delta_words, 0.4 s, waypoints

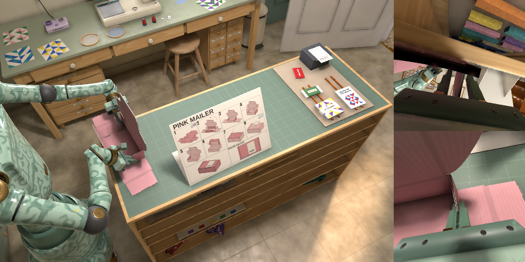R -333 1195 710, 53 78 33, 54 0 -84, 3. L -401 1182 925, 47 26 -84, 86 5 50, 34. Base. Camera 1220, -3 81 59, 100 4 0

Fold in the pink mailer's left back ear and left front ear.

R right 2 down 4 near 1 tipright 1 close 3 L left 28 down 1 away 23 tipaway 14 cw 5 tipleft 4 open 38 B500500500
